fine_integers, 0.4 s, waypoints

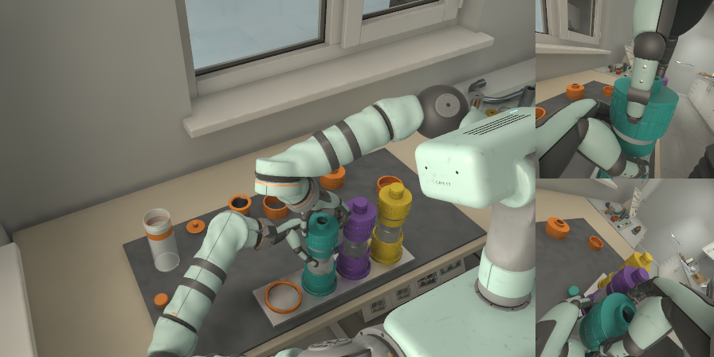R 387 63 195, 0 0 -100, -7 -100 0, 59, tips 13 4 105, 18 75 106, 4 75 105. L 389 63 124, -65 -51 -56, -61 79 0, 52, tips 13 -6 105, 18 -71 105, 3 -71 105. Base. Camera -157 447 886, 68 -34 -65, -46 -89 -3
38669,6266,19462,31377,-1151,31,5893,1260,372,10458,1798,7546,10572,401,7504,10514,38915,6315,12353,7129,-20716,3761,5231,1292,-589,10473,1788,-7059,10519,343,-7101,10528,0,0,0

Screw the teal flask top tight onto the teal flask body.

38711,6284,19534,31032,-4693,8,4407,1528,3253,10054,1753,5708,10446,387,6463,10401,38879,6282,12344,7141,-20711,3765,3777,1411,-2172,10372,1692,-6010,10460,322,-6360,10423,-3,7,2
